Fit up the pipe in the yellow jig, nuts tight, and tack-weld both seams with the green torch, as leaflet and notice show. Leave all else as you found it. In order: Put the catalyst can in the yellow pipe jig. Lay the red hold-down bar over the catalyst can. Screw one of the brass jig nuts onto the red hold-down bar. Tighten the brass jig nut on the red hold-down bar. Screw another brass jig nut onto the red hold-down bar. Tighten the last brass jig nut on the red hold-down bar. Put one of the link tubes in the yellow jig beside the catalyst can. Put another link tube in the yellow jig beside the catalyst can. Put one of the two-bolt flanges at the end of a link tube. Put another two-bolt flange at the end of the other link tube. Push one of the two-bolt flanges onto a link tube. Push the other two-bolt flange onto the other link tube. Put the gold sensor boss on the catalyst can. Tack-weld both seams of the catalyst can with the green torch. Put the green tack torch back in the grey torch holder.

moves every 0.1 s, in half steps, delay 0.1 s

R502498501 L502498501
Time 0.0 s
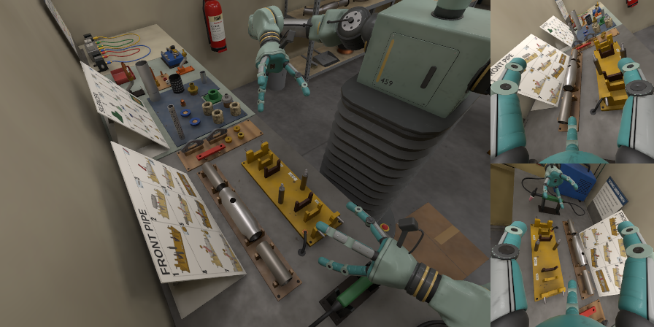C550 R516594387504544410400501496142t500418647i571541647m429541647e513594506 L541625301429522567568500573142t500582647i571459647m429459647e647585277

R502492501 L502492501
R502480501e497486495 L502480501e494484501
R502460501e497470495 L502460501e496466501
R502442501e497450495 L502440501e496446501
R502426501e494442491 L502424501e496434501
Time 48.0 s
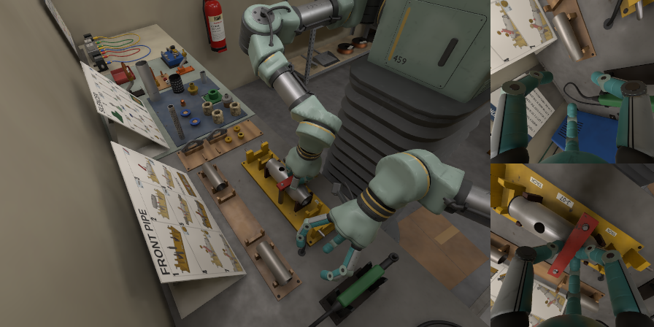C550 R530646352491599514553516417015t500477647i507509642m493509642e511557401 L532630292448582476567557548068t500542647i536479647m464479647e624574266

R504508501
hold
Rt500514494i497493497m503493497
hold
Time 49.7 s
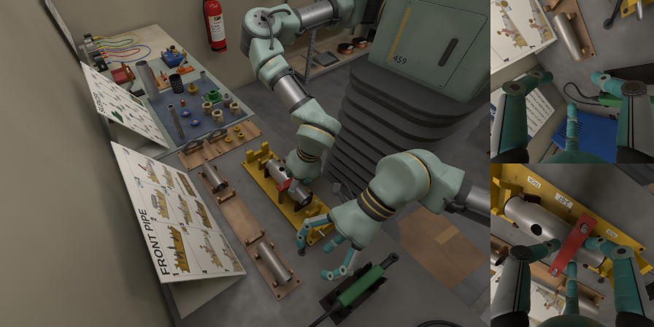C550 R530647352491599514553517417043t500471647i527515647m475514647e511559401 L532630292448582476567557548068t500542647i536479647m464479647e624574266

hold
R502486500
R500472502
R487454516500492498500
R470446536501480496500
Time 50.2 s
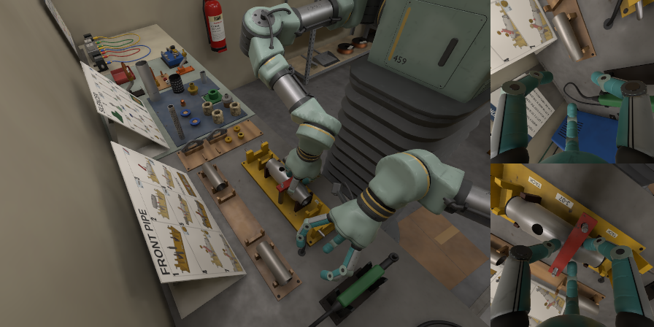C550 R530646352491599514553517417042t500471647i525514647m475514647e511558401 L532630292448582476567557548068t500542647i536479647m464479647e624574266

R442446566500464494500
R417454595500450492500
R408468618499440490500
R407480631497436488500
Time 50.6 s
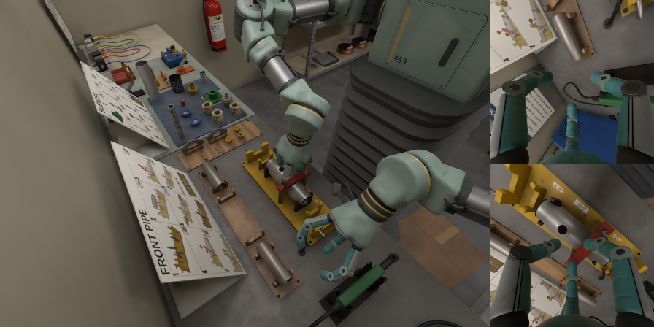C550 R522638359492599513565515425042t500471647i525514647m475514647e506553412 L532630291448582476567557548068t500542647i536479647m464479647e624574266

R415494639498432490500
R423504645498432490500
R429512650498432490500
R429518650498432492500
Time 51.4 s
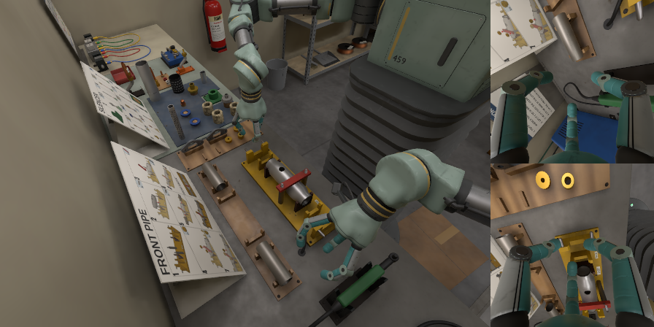C550 R496640402497600505599504486042t500471647i525514647m475514647e503562467 L532630292448582476567557548068t500542647i536479647m464479647e624574266

R399580583497436495500
R405580572495440497500
R423564555495452497500
R446546540496464499500
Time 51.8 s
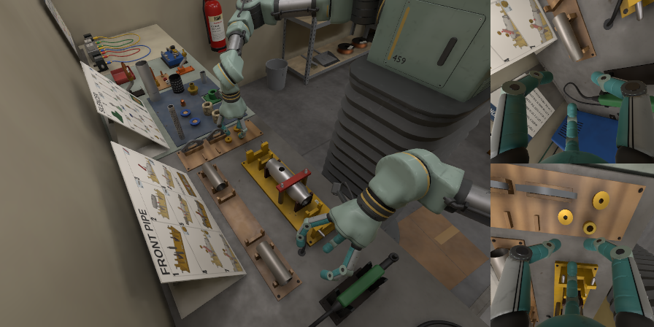C550 R480652416500600502598500520042t500471647i525514647m475514647e507570478 L532630292448582476567557548068t500542647i536479647m464479647e624574266

R470526522
hold
R499504502500496502500
hold
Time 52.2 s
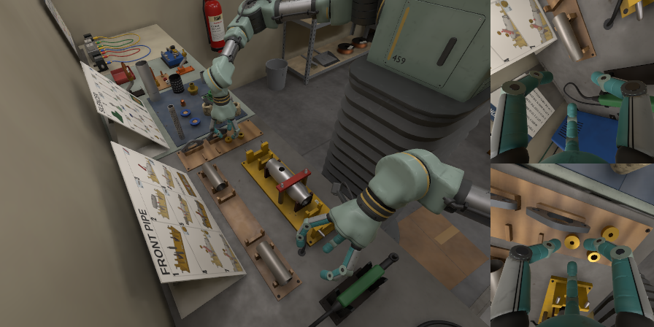C550 R473658421501600500594500534042t500471647i525514647m475514647e508574479 L532630292448582476567557548068t500542647i536479647m464479647e624574266

hold
hold
hold
R506510499
R506522499
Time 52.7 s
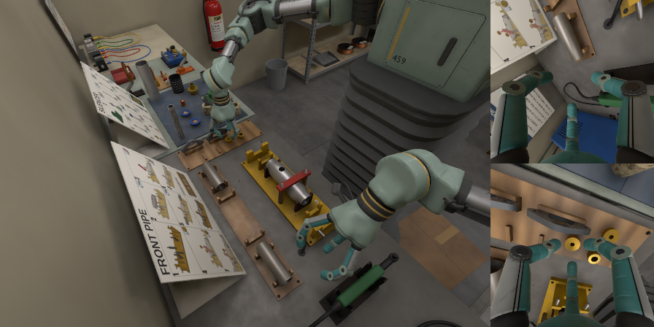C550 R473658422500600500594500535042t500471647i525514647m475514647e508574479 L532630292448582476567557548068t500542647i536479647m464479647e624574266

R506534499
R506538499
R504536499
R504530499
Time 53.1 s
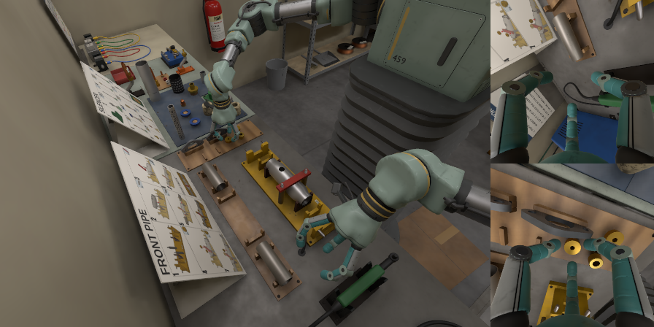C550 R473662421500600500594500535042t500471647i525514647m475514647e508576478 L532630292448582476567557548068t500542647i536479647m464479647e624574266

hold
R506510499
hold
Rt500504500i496498500m504498500
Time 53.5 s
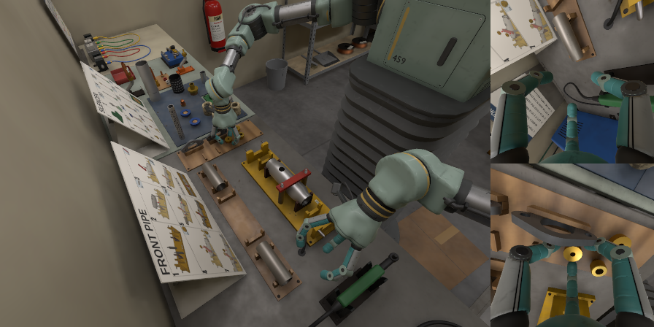C550 R473666421500600500594500535042t500471647i525514647m475514647e508578477 L532630292448582476567557548068t500542647i536479647m464479647e624574266

Rt500505500i495497500m505497500
Rt500505500
Rt500505500i495497500m505497500
Rt500505500i495497500m505497500
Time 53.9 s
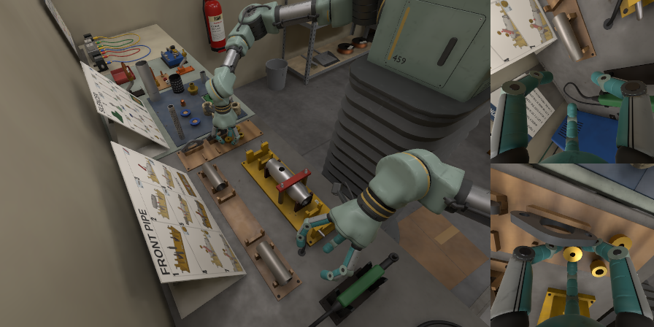C550 R473667421500600500594500535033t500476647i521512647m479512647e508578477 L532630292448582476567557548068t500542647i536479647m464479647e624574266

R504498501t500506498i492495497m508495497
Rt500512494i484491491m515491491
Rt500513493i483490490m516491490
Rt500511495i486492492m514493493
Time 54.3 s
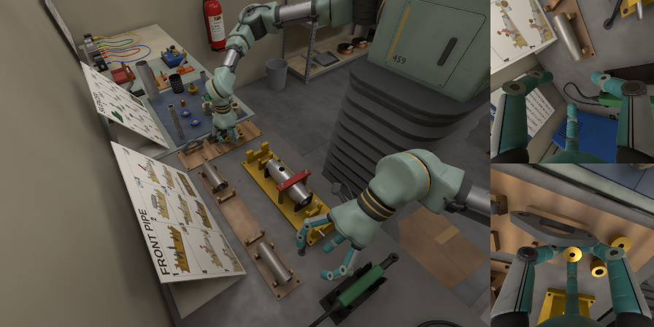C550 R473667421500600500594500535025t500480646i518510646m482509646e508578477 L532630292448582476567557548068t500542647i536479647m464479647e624574266

Rt500513494i484490491m516492491
Rt500514493i482489489m519491490
Rt500515493
Ri482488489
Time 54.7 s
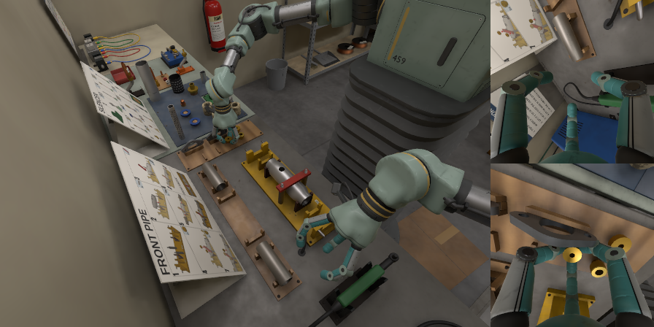C550 R473667421500600500594500535024t500480646i517510646m483509645e508578477 L532630292448582476567557548068t500542647i536479647m464479647e624574266

Ri481488489m520490489
hold
R504496499
R504482499
R505460497500496500500
R512424489500480500500
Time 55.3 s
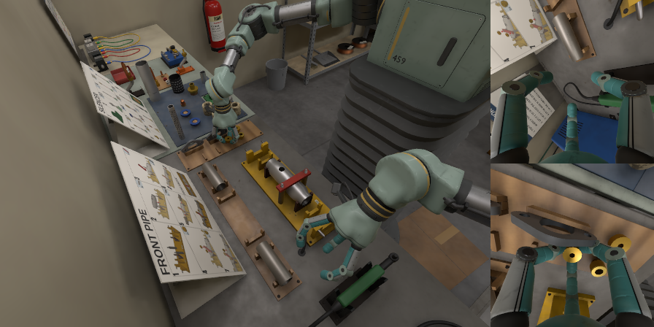C550 R473666421500600500594500535024t500480646i517510646m483509645e508578478 L532630292448582476567557548068t500542647i536479647m464479647e624574266

R519392477500460500500
R532374455502438500500
R547374432502424500500
R566398403502414500500e475468442
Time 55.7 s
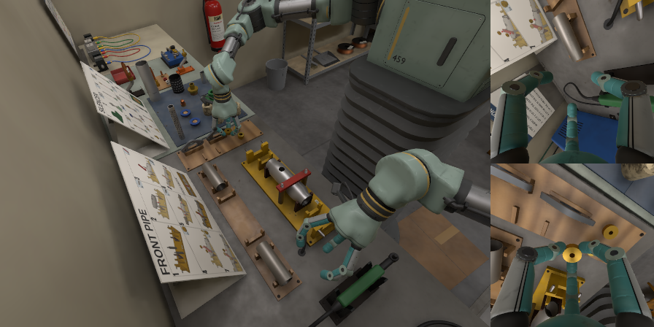C550 R475651418500600500584500554024t500480646i517510646m483509645e508572479 L532630292448582476567557548068t500542647i536479647m464479647e624574266

R583426380500408500500e470482415
R595452361500406500500e467490393
R601466353500406500500 Le475496506
R604472348500406500500
